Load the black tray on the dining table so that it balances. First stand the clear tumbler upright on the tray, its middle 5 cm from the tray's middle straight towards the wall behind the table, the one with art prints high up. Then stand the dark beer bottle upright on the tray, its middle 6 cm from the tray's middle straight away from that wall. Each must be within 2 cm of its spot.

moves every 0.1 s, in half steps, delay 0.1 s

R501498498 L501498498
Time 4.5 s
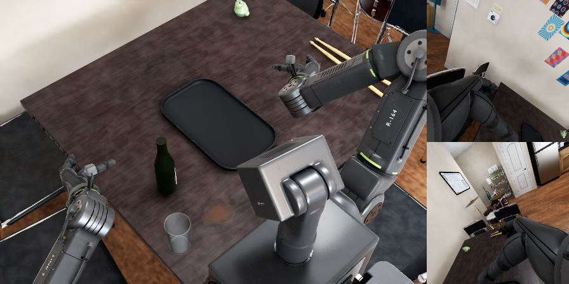C550 R544730509458539582590512541081t513490603i518589604m503590605r489590602l476588586e595667443 L427728430531535588595479475080t513510603i518411604m503411605r489410602l476412586e411738320

R503500499
R504508500497498498500e509508505
R510522503490496494500e522520513
R515538506480492491500e540536519
R518558506472486488500e554554527
R516580505464478486500e567576532
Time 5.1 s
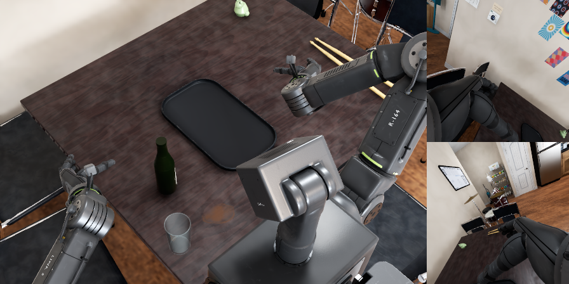C550 R546736510457548576589512543081t513490603i518589604m503590605r489590602l476588586e601672445 L427728430531535588595479475080t513510603i518411604m503411605r489410602l476412586e411738321

R509600501459468483500e575598539
R498618492454456480500e578622541
R479634481451444481500e571644544
R457644463452430483500e562664541
R430648445457418486500e544680540
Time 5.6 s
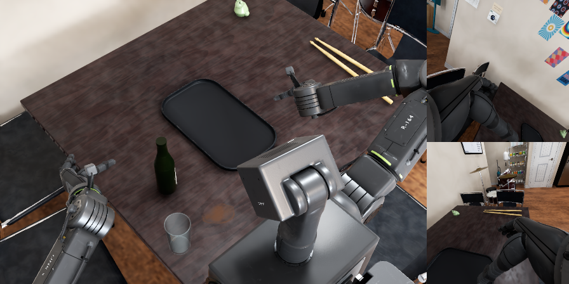C550 R543762506446575538573519566081t513490603i518589604m503590605r489590602l476588586e616698454 L427728430531535588595479475080t513510603i518411604m503411605r489410602l476412586e411738320

R402644426463406492500e520692537
R378634408471396497500e495698532
R356618390484390504500e471696525
R344596374494388510500
R337570363503388518500
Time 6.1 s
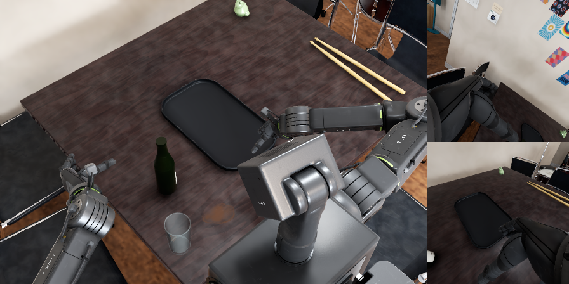C550 R518791485442579479511533594081t513490603i518589604m503590605r489590602l476588586e615740461 L427728430531535588595479475080t513510603i518411604m503411605r489410602l476412586e411738320

R337546358512392523500
R344524358518398529500e404636497
R359508364523410532500e403616492
R379494374524422530500e408596488
R401486391524436530500e419572488
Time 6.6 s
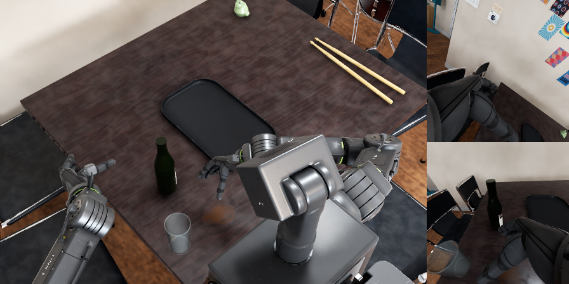C550 R486797455455574450440517578081t513490603i518589604m503590605r489590602l476588586e595769460 L427728430531535588595479475080t513510603i518411604m503411605r489410602l476412586e411738321

R424482412520450526500e433552488
R449484437514466520500e452536491
R473490463509482512500
R490496482504492505500
R499498495
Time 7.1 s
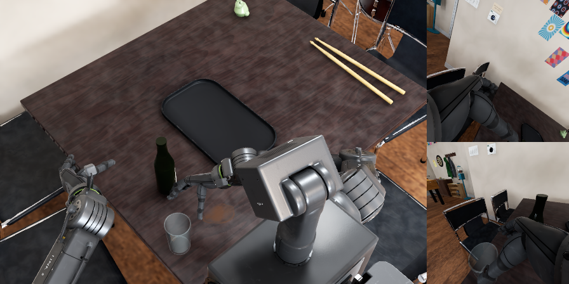C550 R474794442459574447421500562081t513490603i518589604m503590605r489590602l476588586e585776458 L426728430531535588595479475080t513510603i518411604m503411605r489410602l476412586e411738321

hold
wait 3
R503498499
R504498498
hold
hold
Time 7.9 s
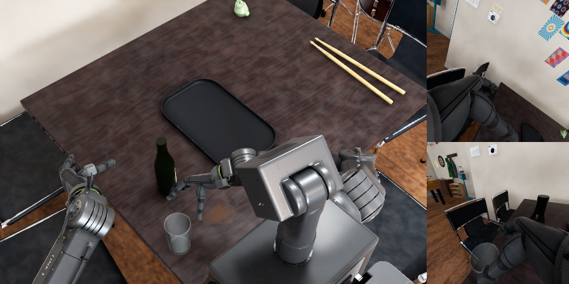C550 R475794442459574447421500561081t513490603i518589604m503590605r489590602l476588586e585776458 L427728430531535588595479475080t513510603i518411604m503411605r489410602l476412586e411738321

hold
R497512494
R491530488
R484550479499502502500
R480562474
R482562476
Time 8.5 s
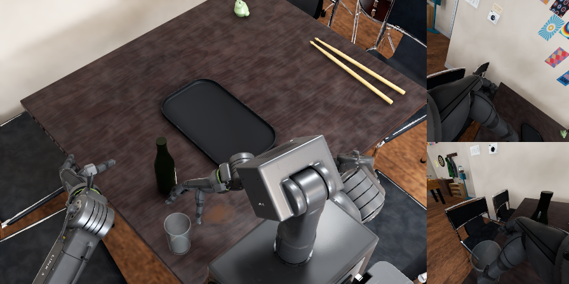C550 R473800440459574447421500562081t513490603i518589604m503590605r489590602l476588586e584780455 L427728430531535588595479475080t513510603i518411604m503411605r489410602l476412586e411738321

R485554478
R488542481
R492532486
R494518490
R499508495
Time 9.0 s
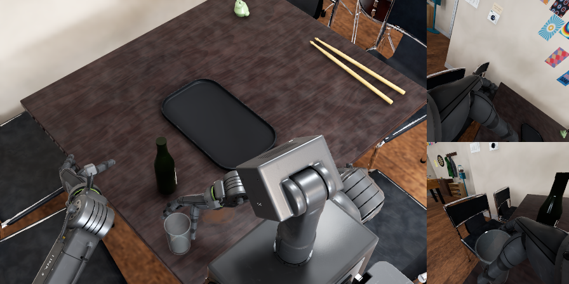C550 R469810436458574447421500562081t513490603i518589604m503590605r489590602l476588586e581785451 L427728430531535588595479475080t513510603i518411604m503411605r489410602l476412586e411738321

hold
hold
hold
Rt500505501m500494500r500494500l500496502
Rt500511501m500489500r500489500l500492504
Rt500508501m500488500r500488500l500492504
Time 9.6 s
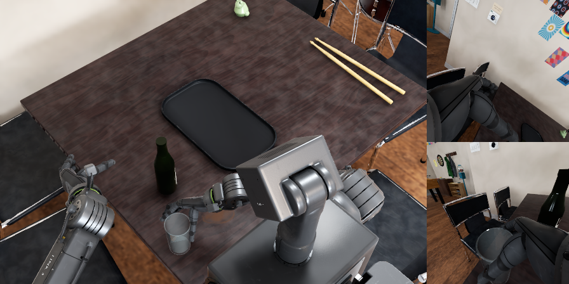C550 R469811436458574447422500562080t513494604i518590604m503584605r490584602l476584588e581785451 L427728430531535588595479475080t513510603i518411604m503411605r489410602l476412586e411738321

Rt500506500m500495500r500495500l500494503
Rt500505500r500496500l500496502
Rt500511501i500494502m500497500r500501500l501500500
Rt501521500i500487503m500493500l500501499
Rt501530498i499482504m500490500
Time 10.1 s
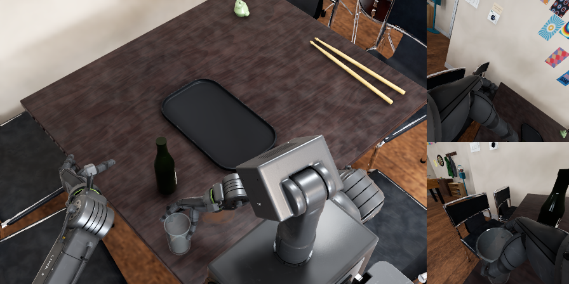C550 R469811435458574447422500562069t513502605i518587605m503580605r490579602l477579590e581785451 L427728430531535588595479475080t513510603i518411604m503411605r489410602l476412586e411738321

Rm500490499
Rt501531496i500486503m500487499r500498500l499500500
R502492501l500501500
R502480501
R502460504
R502438508
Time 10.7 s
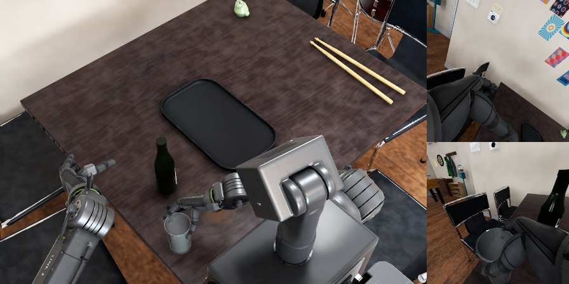C550 R469809436458574447422500562068t511502605i518586605m503578605r490577602l477578591e581784451 L426728430531535588595479475080t513510603i518411604m503411605r489410602l476412586e411738321

R504430514
R505438515t504532496m500489499
R505456512
hold
R502488504
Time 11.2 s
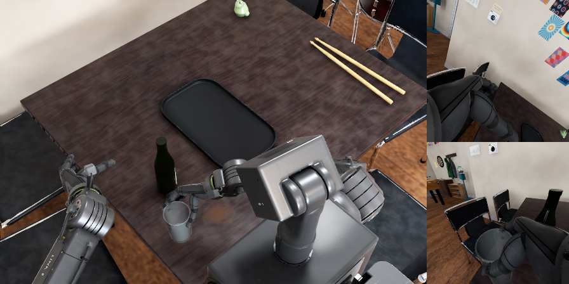C550 R470797438458574447422500562067t512502605i518585606m503578605r490577602l477578591e580780456 L427728430531535588595479475080t513510603i518411604m503411605r489410602l476412586e411738321

hold
Rt504533496i499487502
hold
R506496506
R512494519500504500500
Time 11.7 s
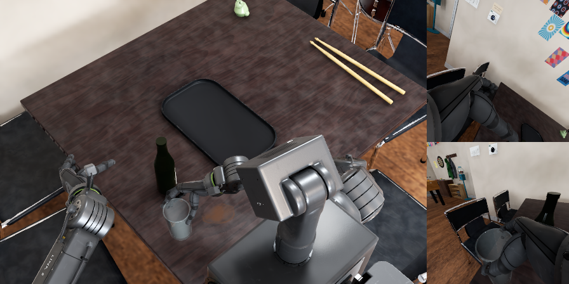C550 R470797439458574447422500562065t513503605i517583606m503579605r490577602l477578591e580780456 L427728430531535588595479475080t513510603i518411604m503411605r489410602l476412586e411738321

R523490539502510501500
R535486560502518501500
R545482582501524503500
R552478598499528502500
R555476608499532502500
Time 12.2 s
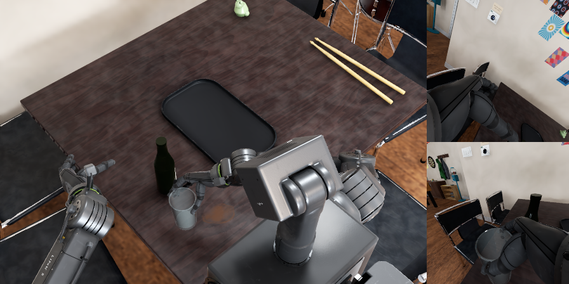C550 R475794450452573452429499570065t513503605i517583606m503579605r490577602l477578591e589775458 L427728430531535588595479475080t513510603i518411604m503411605r489410602l476412586e411738320

R556478614499534502500
R552480616499534502500
R551482618499534502500t501532496i500490502m501487499e538468502
R547482618501534503500
R545484621502534501500
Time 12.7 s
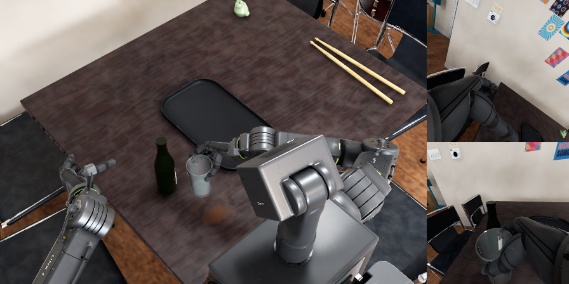C550 R486790476441572464448500585066t513503605i517583606m503579605r490577602l477578591e600766459 L427728430531535588595479475080t513510603i518411604m503411605r489410602l476412586e411738320

R540486621502534501500
R537488623499536502500
R529492624501536503500
R524496625501536503500
R515502625502534501500
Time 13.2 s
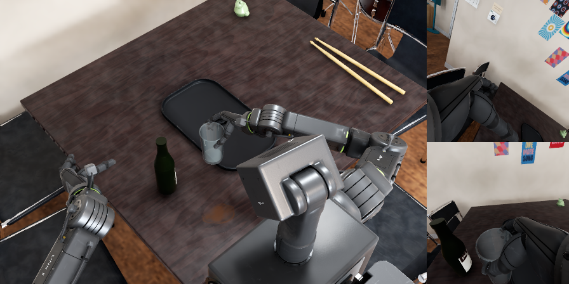C550 R493788503433571480471499596066t512503605i517584606m503579605r490577602l477578591e600764461 L427728430531535588595479475080t513510603i518411604m503411605r489410602l476412586e411738320

R508506625500534500500
R499510625500536500500
R490514624501536503500
R484520623501536503500
R480524621502536501500
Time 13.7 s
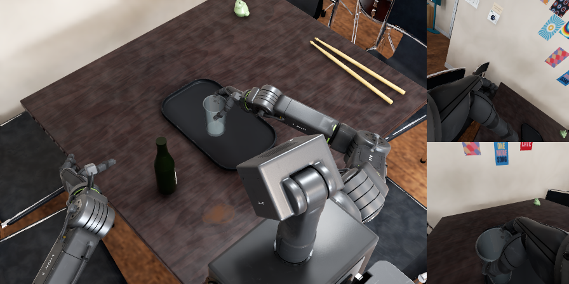C550 R494790531429570497495500600066t512503605i517584606m503579605r490577602l477578591e586768465 L427728430531535588595479475080t513510603i518411604m503411605r489410602l476412586e411738320

R480530618502536501500
R480538613502534501500t503531496i500490502
R482548594502530501500
R486560568500522500500
R491560539501516498500
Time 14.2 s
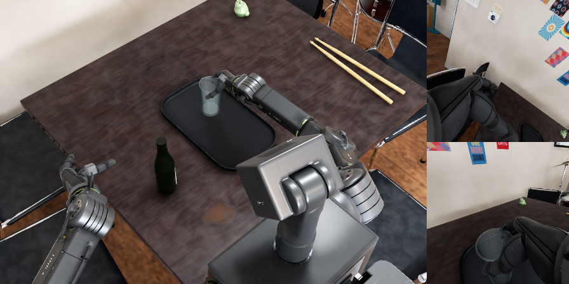C550 R490799556429569513519500598066t512503605i517584606m503579605r490577602l477578591e564768468 L427728430531535588595479475080t513510603i518411604m503411605r489410602l476412586e411738320

R494550518
R496536502
R498526499
R500520496
hold
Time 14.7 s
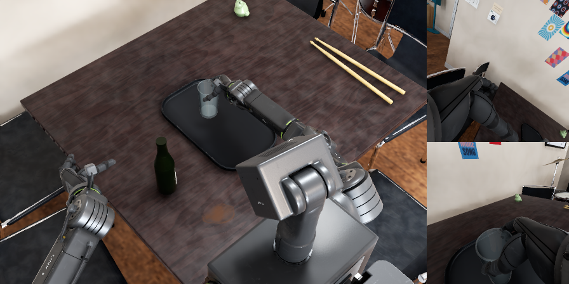C550 R489809560430569517524500597066t512503605i517584606m503579605r490577602l477578591e557768468 L427728430531535588595479475080t513510603i518411604m503411605r489410602l476412586e411738320

hold
R500502496
Ri500491502
hold
Rt500516500i500495501m500493500
Rt499500500i500499500m500499500
R502502497t500499500i499500500m500501500r500501500l500501500
Rt500499500i500501500m500502500r500502500l500502499
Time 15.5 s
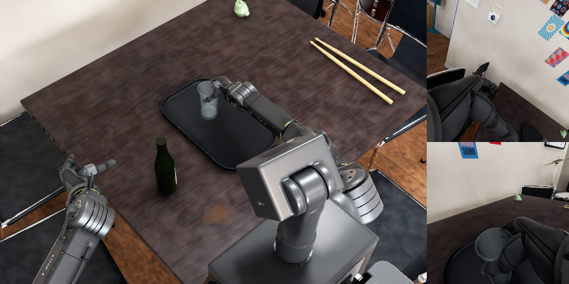C550 R489809560430569518524500597068t514501605i518585605m504580605r490577602l477578591e557768468 L427728430531535588595479475080t513510603i518411604m503411605r489410602l476412586e411738320

Rt500499500i500502500m500502500r500503500l500503499
Rt500498500i500502500m500503500r500504500
Rt499489498m500508500r500508500l499508496
Rt499488498i499501500
R505492496t499491499r500507500l499507497
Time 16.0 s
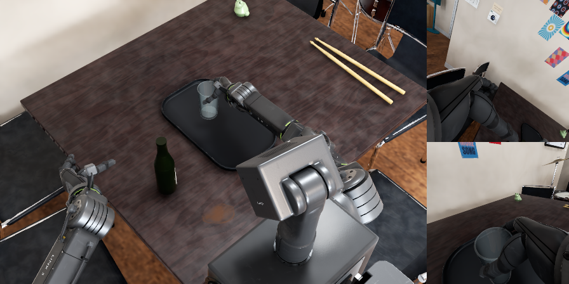C550 R489810560430569517524500597080t513495604i518588604m504586605r489584602l477583589e557768468 L427728430531535588595479475080t513510603i518411604m503411605r489410602l476412586e411738320

R510480494t500497500m500502500r500504500
R517464494r500503500
R525448494l500501499
R531436490e546500501
R534428490
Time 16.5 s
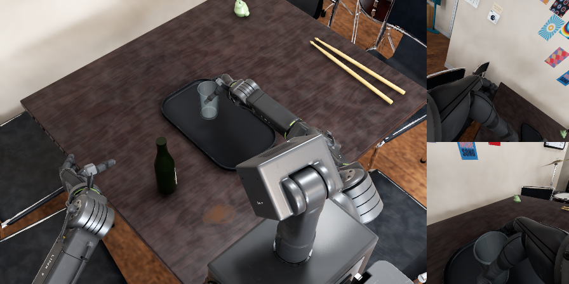C550 R492804559430570518524500597081t513489603i517588605m504589605r489590602l476588586e564768468 L427728430531535588595479475080t513510603i518411604m503411605r489410602l476412586e411738320

R531432490l501499501
R526444492
R517462494l500499501
Rl500501500
hold
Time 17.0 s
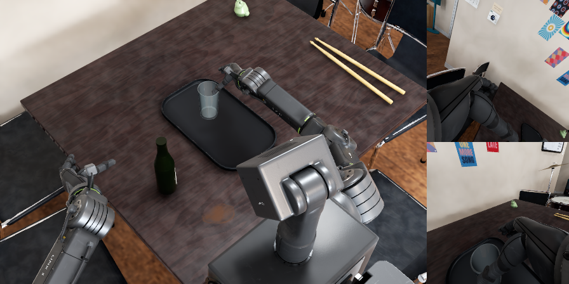C550 R498792558430570518524500597081t513489603i517588605m504589605r489590602l477587586e571767469 L427728430531535588595479475080t513510603i518411604m503411605r489410602l476412586e411738320

hold
R502498497
hold
hold
hold
hold
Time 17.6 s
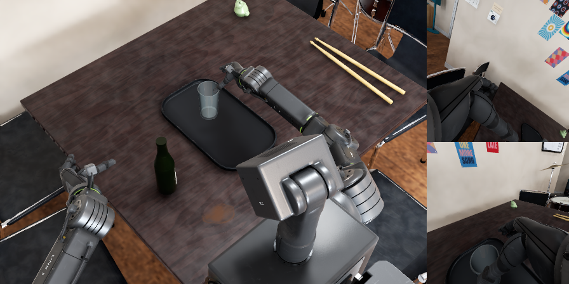C550 R498792557430569517524500597081t513489603i517588605m504589605r489590602l477587586e572767469 L427728430531535588595479475080t513510603i518411604m503411605r489410602l476412586e411738320

hold
R499498497
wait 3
R499496481500496500500
R499492462500490500500
R497490433500484500500
R493488413501476498500
R488490393501470498500
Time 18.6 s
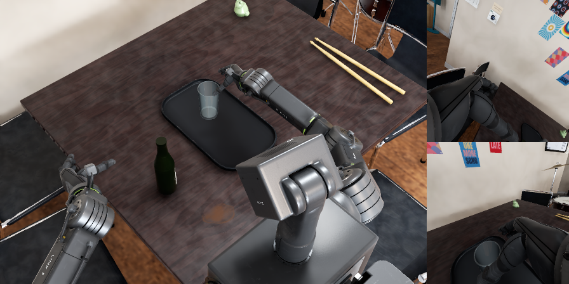C550 R497791551429569514518500598081t513489603i517588605m504590605r489590602l477587586e578768467 L427728430531535588595479475080t513510603i518411604m503411605r489410602l476412586e411738320

R483492383499466497500
R477496377499464497500
R469500375499464497500 L501500498
R463504377499464497500e527506486
R457508380499464497500e514510487
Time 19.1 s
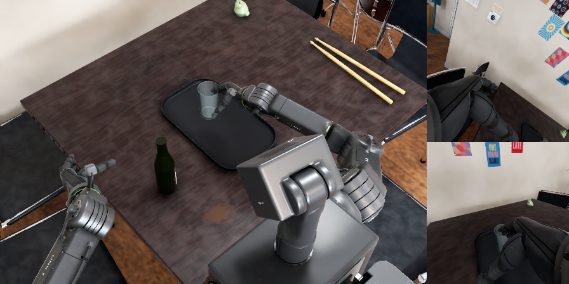C550 R493790526430571497495499600081t513489603i517588605m504590605r489590602l477587586e589768463 L427728430531535588595479475080t513510603i518411604m503411605r489410602l476412586e411738320

R452512384499462497500e503512490
R448514386499462497500
R446516394498466496500
R448516407499470497500
R457514426498476499500
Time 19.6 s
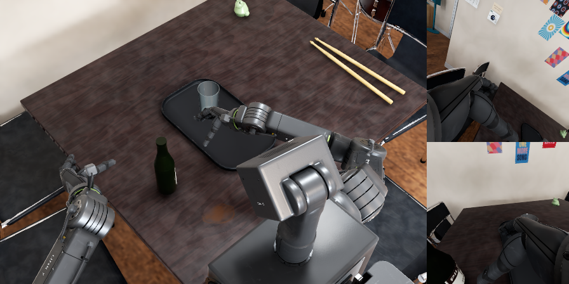C550 R482793501434573480470499595081t513489603i517588605m504590605r489590602l477587586e588771461 L427728430531535588595479475080t513510603i518411604m503411605r489410602l476412586e411738321

R470512448500482500500
R483506469
hold
hold
hold
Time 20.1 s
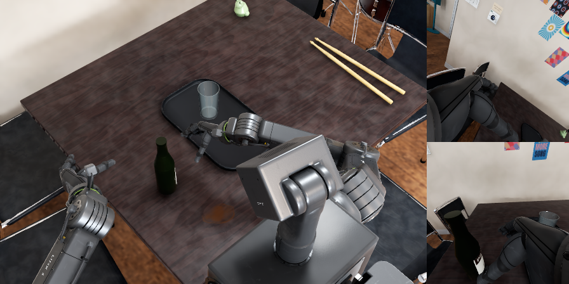C550 R477795493437573473461500592081t513489603i517588605m504590605r489590602l477587586e586773461 L427728430531535588595479475080t513510603i518411604m503411605r489410602l476412586e411738320

R490508494
R477518489
R458530480499500497500
R447538476
R440542472
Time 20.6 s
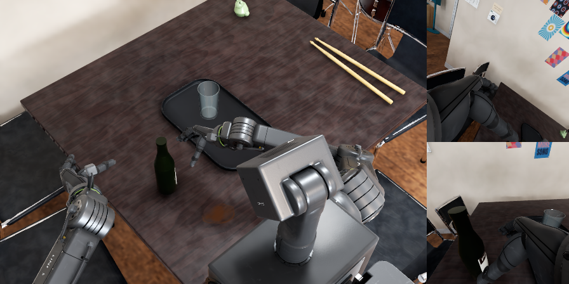C550 R471799490438573473461500592081t513489603i517588605m504590605r489590602l477587586e580776460 L427728430531535588595479475080t513510603i518411604m503411605r489410602l476412586e411738320

R440544472
R448538474
R458530480
R468522484
R477518489
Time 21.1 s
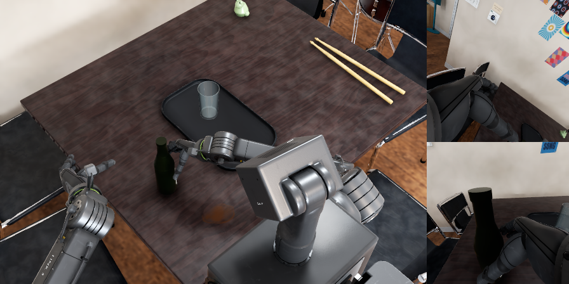C550 R460807486438574473461501592081t513489603i517588605m504590605r489590602l477587586e570782457 L427728430531535588595479475080t513510603i518411604m503411605r489410602l476412586e411738320

R484510491
hold
R499500497
hold
hold
hold
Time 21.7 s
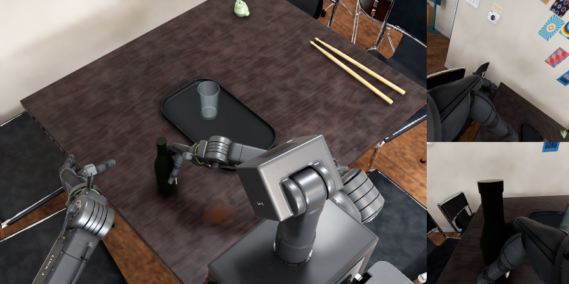C550 R458809485438574473461501592081t513489603i517588605m504590605r489590602l477587586e568783456 L427728430531535588595479475080t513510603i518411604m503411605r489410602l476412586e411738320

hold
R503498502
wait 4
Rt499510502i500494501m500495500r500494500l500495503
Rt499516502i500489501m500489500r500489500l500491505
Rt500516501i500489500m500488500r500489500l500490505
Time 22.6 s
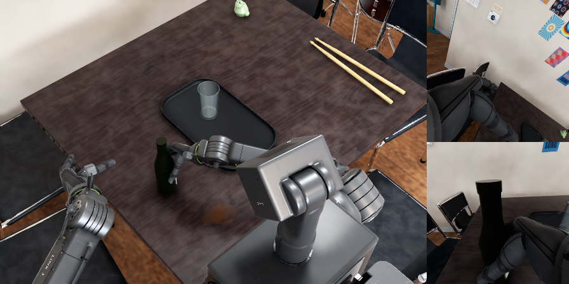C550 R458809485438574473461500592079t513493604i517584606m504587605r489587602l477584588e568783456 L427728430531535588595479475080t513510603i518411604m503411605r489410602l476412586e411738320

Rt500511500m500488500r500489500l500491503
Rt500501499i500494499m500495500r500491500l500497501
Rt500502500i500496500m500495500r500496500l500497500
Rt500509500m500498500r500496500l499500499
Rt502528496i500490500m500494499l499500499
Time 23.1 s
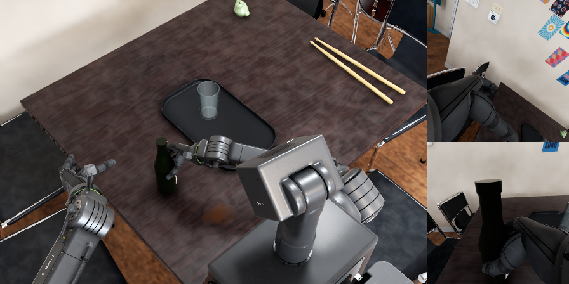C550 R458809485438574473461500592057t513505605i517573605m504575605r489573602l478571593e568783456 L427728430531535588595479475080t513510603i518411604m503411605r489410602l476412586e411738320

Rt504542488i500481498m500490498l499501499
Rt504544485i500476497m500486498l499502499
Rt503541486m500485498r500494499l499501499
Rt502534491i499479498m500488499r500495499l499501498
R503490499t501525494i499484499m501490499r500497500
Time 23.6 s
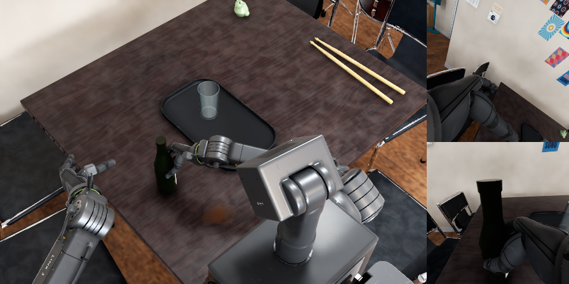C550 R458809485438574473461501592052t513510605i518574605m503576605r489571602l477569593e568783456 L427728430531535588595479475080t513510603i518411604m503411605r489410602l476412586e411738320

R503478499t500518497i499488500m501493500
R503458502t500513498i500491500m501494500
R509440505t500510499i500493500m500495500r501499500
R511432509t500508500i500495500m500496500e503482518
R515438511t500507500i500496500
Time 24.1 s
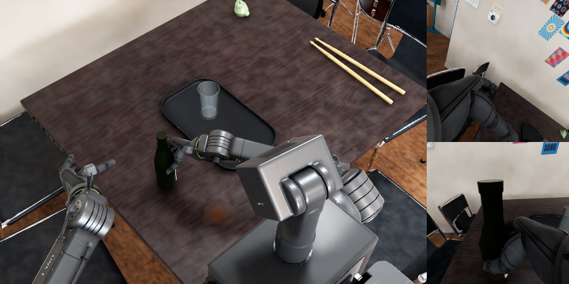C550 R459800486438574473461500592055t512508605i517574605m503576605r490571602l477570591e569780458 L427728430531535588595479475080t513510603i518411604m503411605r489410602l476412586e411738320

R511456509t501512499i500493500m501495500r500499500
Rt502522497i500489500m501493499r500498500
R503490502t503533492i500483498m501489498r500496500
Rt503537490i499480498m500488498
Rt503534491i499481498
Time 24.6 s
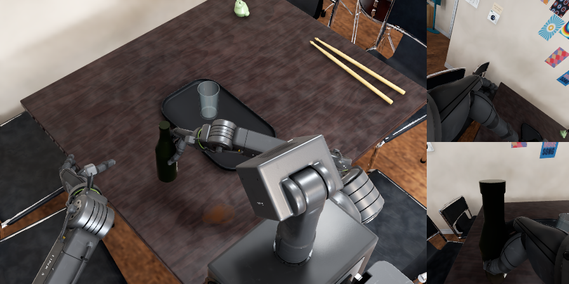C550 R460795487438574473461501592053t512509605i518574605m504575605r490571602l477570591e569778460 L427728430531535588595479475080t513510603i518411604m503411605r489410602l476412586e411738320

Rt502529494i499484499m500490499
R509496505t501519497i500489500m501494500r500498500
R519492516500504500500t501514498i500492500m501495500
R535488532500508500500t501511499i500494500m501496500r500499500
R550484550500514500500t501508500i499495500
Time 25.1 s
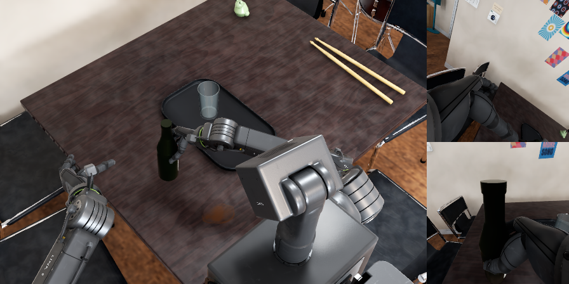C550 R463794490438574474462501593054t512508604i518574605m503575605r489571603l477570591e571778461 L426728430531535588595479475080t513510603i518411604m503411605r489410602l476412586e411738320

R566480566501520498500t501507500i499496500m500497500
R576478579501524498500t501512499i500494500m500495499
R586480587501528498500t502521497i500490500m500493499
R588482591501528498500t503532493i500483499m501490499r500497499
R590486592501528498500t503535491i499481498m501489499r500496499e543480502
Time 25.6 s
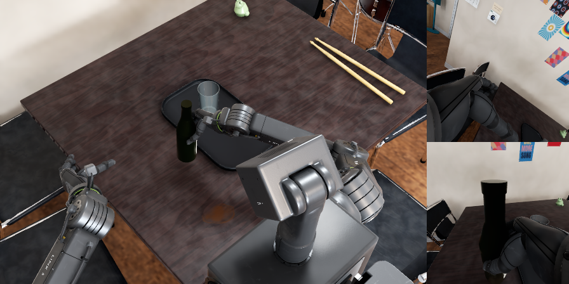C550 R478791507435574485479501598053t513509605i517574605m503575605r489571602l477570591e582772463 L427728430531535588595479475080t513510603i518411604m503411605r489410602l476412586e411738320

R590490592501528498500t502532493i499482499
R590502592502528497500t502527495i499485499m501490499
R590508592502528497500t501521497i500488500m501493500r500498500
R587522588502528497500t501516498i500491500m501495500
R583536583501528498500t500512499i500493500m501496500r500499500
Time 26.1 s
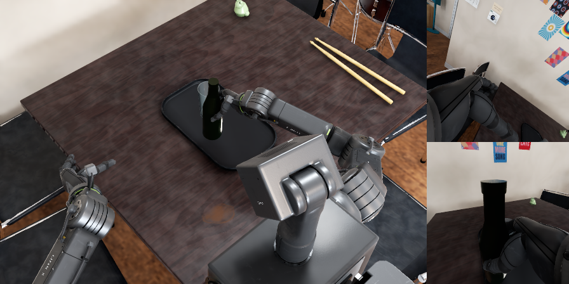C550 R497792527434575499499500600053t513509605i517574605m504575606r489570602l477570591e590768463 L427728430531535588595479475080t513510603i518411604m503411605r489410602l476412586e411738320

R569550568501524498500t500509499i500495500
R550560550503518499500
R529560529t501514499i500492500m500494500
R515550511t502523496i499487499m500492499r501498500
R504536500501502498500t502531494i499484499m500490499r501497500
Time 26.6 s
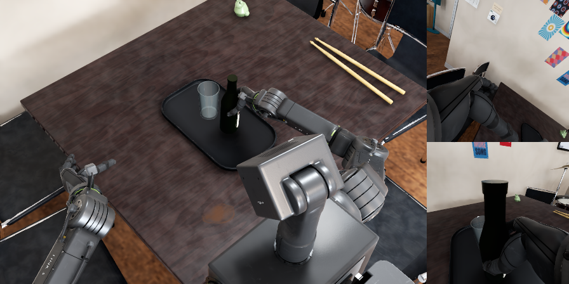C550 R507803539435576507511499599054t512508604i518574605m503575606r489570602l477570591e590770461 L427728430531535588595479475080t513510603i518411604m503411605r489410602l476412586e411738320

R500528496t502530494
R499518497t502527495i500485499
R501510498t502523496i500488499m501492499
Rt501519497i500490499m501494499r500498500
Rt500515498i499492500m501495499
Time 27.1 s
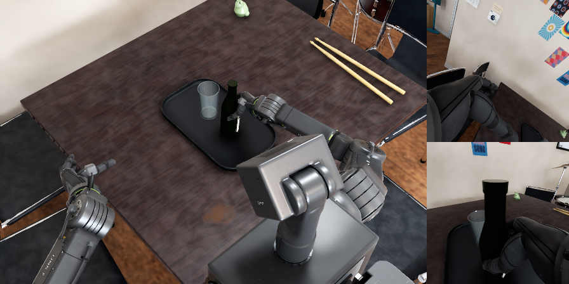C550 R507807539436576508511499599053t514509605i518574605m504575605r490570602l477570591e589771461 L427728430531535588595479475080t513510603i518411604m503411605r489410602l476412586e411738320

Rt499512499i499493500m500496499r500499500
Rt499509499i499495500m500496500
Rt499505500i500497500m500498500r500499500
R502500497t500501500i500499500m500499500r500499500
Rt500499500i500501500m500501500r500501500l500501500
R504500498t500499500i500502500m500502500r500502500l500502500
Rt500498500i500502500m500503500r500503500l500503500
Rt500498500i500503500m500503500r500503500l500503500
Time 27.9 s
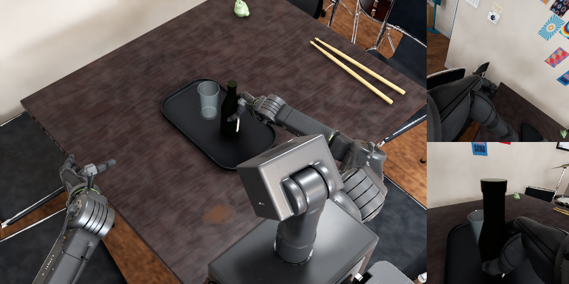C550 R507808538436576508511499599058t514506605i518576605m504577605r490571602l476571591e589772461 L427728430531535588595479475080t513510603i518411604m503411605r489410602l476412586e411738320

R508494498t500490500i500507500m500508500r500510500l501507499
R518486497t499486500i500510500m500511500r500511500l500513495
R534474494i500507500m500508500r500510500
R551462493t499495499m500503500r500507500l500506497
R569452489m500498500e565462492
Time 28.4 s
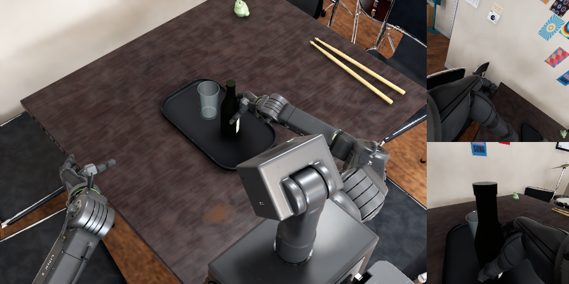C550 R511805538436576508511499599081t513493604i518587605m504588605r490584602l477583588e595769460 L427728430531535588595479475080t513510603i518411604m503411605r489410602l476412586e411738320

R581442487m500498500r500502500
R589432487
R589426487
R583422488
R578422490
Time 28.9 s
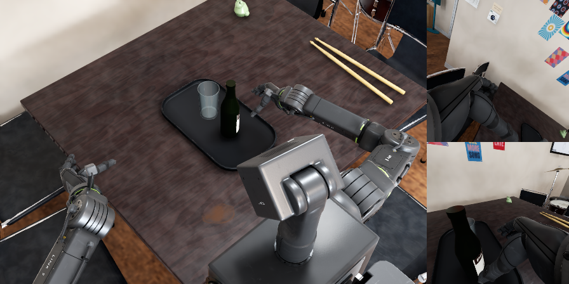C550 R528792536436576508512499599081t513493604i518586605m504586605r490587602l477585587e612753458 L427728430531535588595479475080t513510603i518411604m503411605r489410602l476412586e411738320

R564432489e554374495
R546446490e534412494
R526464492e518456492
R513480494e507488495
Re504494498
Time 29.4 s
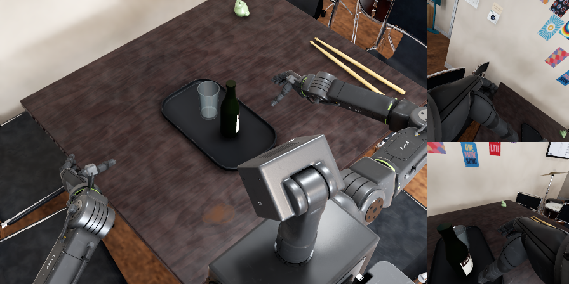C550 R539781535436576508511499599081t513493604i518586605m504586605r490587602l477585587e620737457 L427728430531535588595479475080t513510603i518411604m503411605r489410602l476412586e411738320

hold
hold
hold
hold
hold
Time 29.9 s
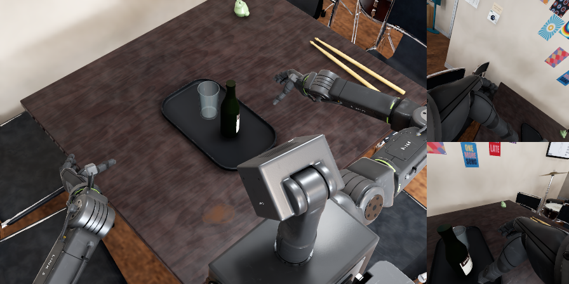C550 R540780534436576508511499599081t513493604i518586605m504586605r490587602l477585587e620737456 L427728430531535588595479475080t513510603i518411604m503411605r489410602l476412586e411738321

hold
hold
hold
hold
hold
